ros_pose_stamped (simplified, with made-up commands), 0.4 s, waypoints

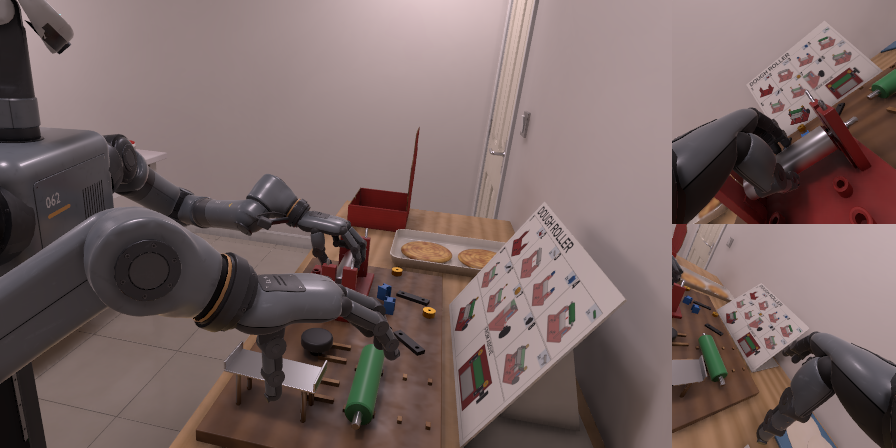R 533 -310 215, 33 16 -93, 85 38 37, 96, tips 17 -13 122, 29 106 123, 6 107 125, -18 107 121. L 573 191 94, 41 -12 -90, -89 18 -43, 38, tips 16 -19 124, 26 -73 125, 6 -73 124, -14 -43 56. Camera 522 -720 509, 3 94 -33, 100 -1 7
right_pose: {position: {x: 0.5326, y: -0.3105, z: 0.2148}, orientation: {x: 0.533, y: 0.826, z: 0.158, w: 0.098}}
right_gripper: {position: 0.0960}
right_thumb: {thumb_x: 0.0169, thumb_y: -0.0127, thumb_z: 0.1219}
right_index: {index_x: 0.0291, index_y: 0.1060, index_z: 0.1235}
right_middle: {middle_x: 0.0056, middle_y: 0.1070, middle_z: 0.1246}
right_ring: {ring_x: -0.0180, ring_y: 0.1068, ring_z: 0.1211}
left_pose: {position: {x: 0.5725, y: 0.1909, z: 0.0935}, orientation: {x: -0.615, y: 0.757, z: -0.182, w: 0.124}}
left_gripper: {position: 0.0380}
left_thumb: {thumb_x: 0.0162, thumb_y: -0.0186, thumb_z: 0.1238}
left_index: {index_x: 0.0259, index_y: -0.0731, index_z: 0.1248}
left_middle: {middle_x: 0.0056, middle_y: -0.0731, middle_z: 0.1244}
left_ring: {ring_x: -0.0136, ring_y: -0.0432, ring_z: 0.0563}

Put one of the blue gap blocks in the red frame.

right_pose: {position: {x: 0.5323, y: -0.3101, z: 0.2152}, orientation: {x: 0.533, y: 0.826, z: 0.159, w: 0.098}}
right_thumb: {thumb_x: 0.0168, thumb_y: -0.0127, thumb_z: 0.1219}
left_pose: {position: {x: 0.5773, y: 0.1943, z: 0.1410}, orientation: {x: -0.681, y: 0.707, z: -0.151, w: 0.118}}
left_gripper: {position: 0.0592}
left_thumb: {thumb_x: 0.0164, thumb_y: -0.0091, thumb_z: 0.1236}
left_index: {index_x: 0.0271, index_y: -0.0836, index_z: 0.1249}
left_middle: {middle_x: 0.0056, middle_y: -0.0848, middle_z: 0.1245}
left_ring: {ring_x: -0.0135, ring_y: -0.0405, ring_z: 0.0642}
